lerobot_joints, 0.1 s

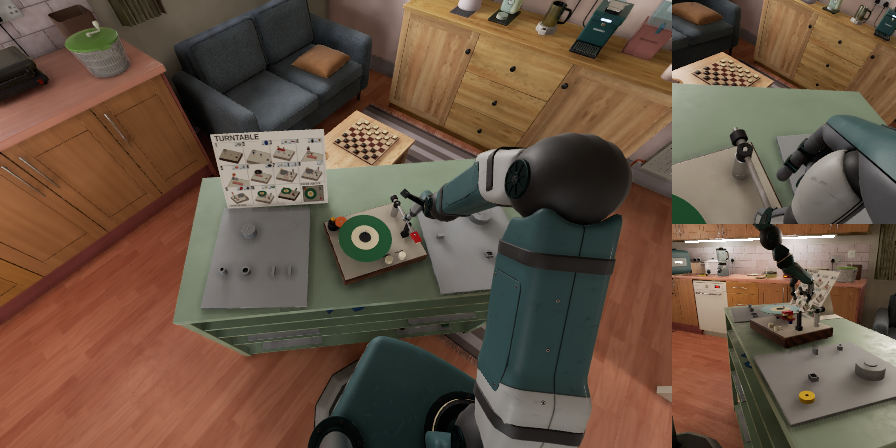R joints -26 41 113 -8 37, 543 275 174, -12 34 -93, 99 -4 -15, 20, tips 15 23 124, 15 71 126, 6 43 74. Torso joints 806. Base. Head 32 58. Camera -1 210 903, 45 28 -85, 53 -85 0
{"j1.pos": -26.3, "j2.pos": 40.9, "j3.pos": 113.0, "j4.pos": -7.6, "j5.pos": 36.8, "grip.pos": 20, "thumb_x.pos": 15.4, "thumb_y.pos": 22.8, "thumb_z.pos": 124.1, "index_x.pos": 14.8, "index_y.pos": 71.3, "index_z.pos": 125.8, "middle_x.pos": 6.4, "middle_y.pos": 43.5, "middle_z.pos": 74.2, "t1.pos": 806.1, "forward.pos": 0.0, "left.pos": 0.0, "turn_left.pos": 0.0, "pan.pos": 32.0, "tilt.pos": 58.0}

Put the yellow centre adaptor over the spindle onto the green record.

{"j1.pos": -26.4, "j2.pos": 39.6, "j3.pos": 115.9, "j4.pos": -9.7, "j5.pos": 27.6, "grip.pos": 21, "thumb_x.pos": 15.1, "thumb_y.pos": 22.4, "thumb_z.pos": 124.3, "index_x.pos": 14.7, "index_y.pos": 70.9, "index_z.pos": 125.7, "middle_x.pos": 6.4, "middle_y.pos": 43.6, "middle_z.pos": 74.5, "t1.pos": 806.1, "forward.pos": 0.0, "left.pos": 0.0, "turn_left.pos": 0.0, "pan.pos": 32.2, "tilt.pos": 58.0}
